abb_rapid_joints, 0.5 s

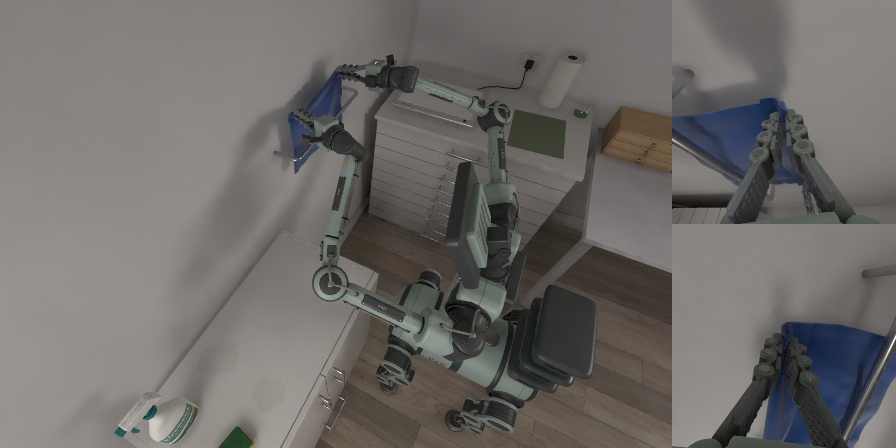R joints 139 60 -109 92 -116 51 -43, 715 -378 1291, 98 -9 -19, -18 1 -98, 5. L joints 105 12 -65 83 38 -64 143, 717 -112 1287, 91 -39 -12, 11 -4 99, 5. Torso joints 294. Camera 207 594 1901, 29 -52 -80, -88 -47 -1
T_ROB_R: MoveAbsJ [139.5,60.2,-109.0,92.0,-116.5,50.6,-43.1], vmax, fine, tool0;
T_ROB_R: g_MoveTo 5.4;
T_ROB_L: MoveAbsJ [104.6,11.6,-64.8,82.9,37.8,-63.6,142.9], vmax, fine, tool0;
T_ROB_L: g_MoveTo 4.5;
Set_torso [294.1];

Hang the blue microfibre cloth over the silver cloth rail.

T_ROB_R: MoveAbsJ [139.9,71.1,-111.5,108.6,-123.8,53.4,-35.8], vmax, fine, tool0;
T_ROB_R: g_MoveTo 4.6;
T_ROB_L: MoveAbsJ [100.6,15.1,-66.9,97.4,35.9,-72.7,150.5], vmax, fine, tool0;
T_ROB_L: g_MoveTo 0.0;
Set_torso [295.0];
